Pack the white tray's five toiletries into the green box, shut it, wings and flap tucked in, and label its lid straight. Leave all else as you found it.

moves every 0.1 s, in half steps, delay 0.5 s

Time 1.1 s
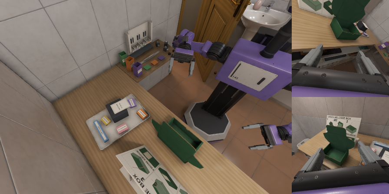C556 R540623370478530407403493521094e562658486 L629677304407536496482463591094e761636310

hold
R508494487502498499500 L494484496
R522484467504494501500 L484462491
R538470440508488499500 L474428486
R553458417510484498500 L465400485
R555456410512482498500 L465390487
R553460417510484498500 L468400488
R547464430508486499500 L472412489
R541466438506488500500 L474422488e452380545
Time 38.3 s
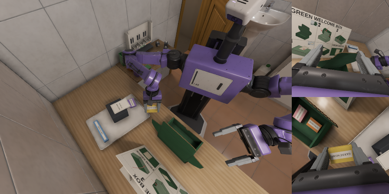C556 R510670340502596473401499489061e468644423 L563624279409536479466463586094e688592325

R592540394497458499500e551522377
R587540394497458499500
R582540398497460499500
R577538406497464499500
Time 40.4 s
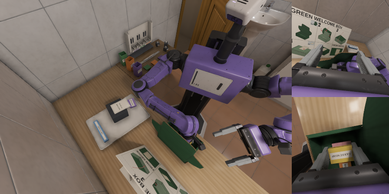C556 R553697297519596480427500431061e488657371 L563623278409536480466463586094e688592325

R500502500502500499509
R500500500
hold
hold
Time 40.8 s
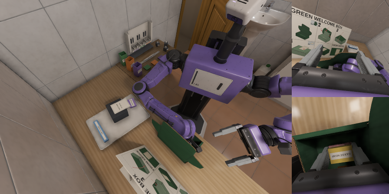C556 R553703297519596480427500431061e489660372 L563624279409536480466463586094e688592324

hold
R496474506
R488448513
R477418530500506500500
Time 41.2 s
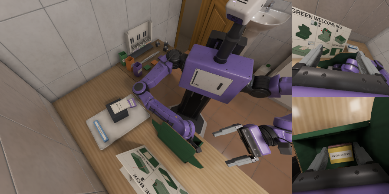C556 R553704297519596480427501431070e489660372 L563624278409536480466463586094e688592324

R466406546500512500500
R458422566502526499500e458470547
R451450582504538501500e453488564
R448478591506546500500
R449492593506548500500
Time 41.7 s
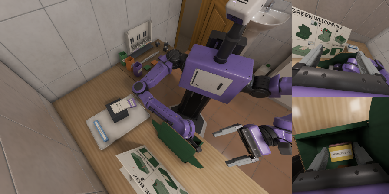C556 R552699298519596480427501431070e487657373 L563624278409536480466463586094e688592324

R449496593506548500500
R449498595508548499500
R449498595508550499500
R449500595508550497500
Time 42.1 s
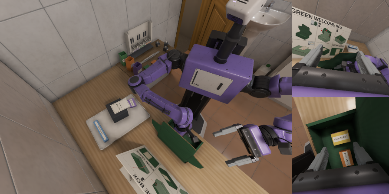C556 R545687309516596478418501443070e479653382 L563623279409536480466463586094e688592324

R448500591506550500500
R445500588506548500500
R437500572506548500500
R429500556508550499500e492488588
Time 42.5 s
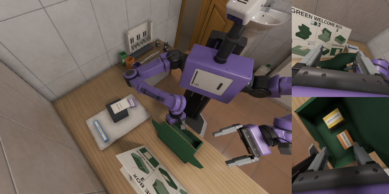C556 R537686324511597477405503468070e473653396 L563623279409536480466463586094e688592324

R419500542508550499500
R412500540506550500504
R408500544506548500500
R406500551506548500503
